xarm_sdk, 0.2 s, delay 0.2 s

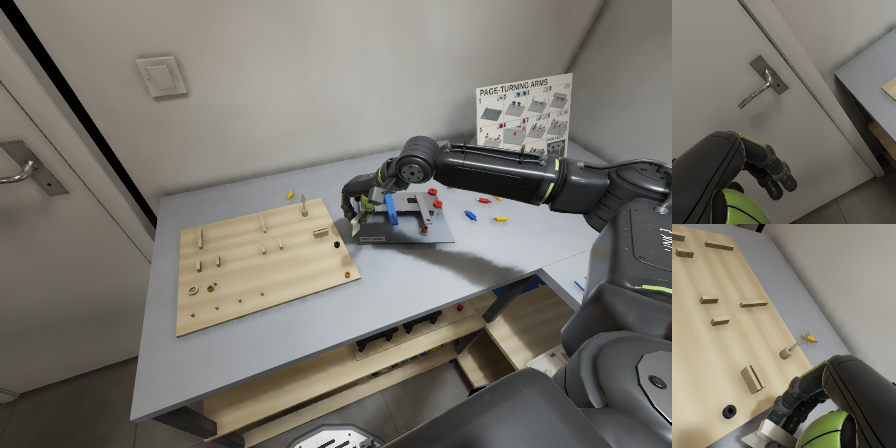R 504 -259 118, 1 0 -100, 87 49 1, 9, tips 15 34 124, 24 59 125, 6 59 125, -10 42 57, -22 41 52. L 427 417 342, 0 -1 -100, -100 -1 0, 33, tips 15 -23 124, 24 -70 125, 6 -71 125, -10 -40 66, -21 -39 60. Base. Head -23 46. Camera 96 -31 573, 64 -27 -72, -39 -92 0
right.set_servo_cartesian([504.1, -258.7, 117.9, 179.5, 0.0, 119.0])
right.set_gripper_position(82)
right.move_thumb(15.1, 34.4, 124.2)
right.move_index(23.6, 58.6, 125.4)
right.move_middle(5.7, 58.9, 125.1)
right.move_ring(-9.7, 42.0, 57.2)
right.move_little(-21.8, 41.3, 51.9)
left.set_servo_cartesian([426.6, 417.0, 341.7, -179.8, -0.4, -89.4])
left.set_gripper_position(293)
left.move_thumb(15.1, -22.8, 124.0)
left.move_index(23.8, -70.4, 125.3)
left.move_middle(6.1, -71.4, 124.9)
left.move_ring(-9.7, -40.3, 65.8)
left.move_little(-21.3, -39.2, 59.7)
base.move(0.0, 0.0, 0.0)
head.move(-22.9, 45.7)

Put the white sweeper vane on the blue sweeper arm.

right.set_servo_cartesian([495.3, -315.2, 128.8, 179.9, -0.1, 136.3])
right.set_gripper_position(0)
right.move_thumb(15.3, 41.3, 122.1)
right.move_index(22.9, 54.5, 124.2)
right.move_middle(5.6, 55.8, 124.0)
right.move_ring(-9.8, 41.3, 57.7)
right.move_little(-21.5, 41.3, 51.9)
left.set_servo_cartesian([426.7, 416.7, 341.8, -179.8, -0.4, -89.4])
left.set_gripper_position(295)
left.move_thumb(15.2, -22.6, 124.0)
left.move_index(23.8, -71.2, 125.6)
left.move_middle(6.1, -71.3, 125.0)
left.move_ring(-9.8, -40.3, 65.5)
left.move_little(-21.0, -39.1, 59.9)
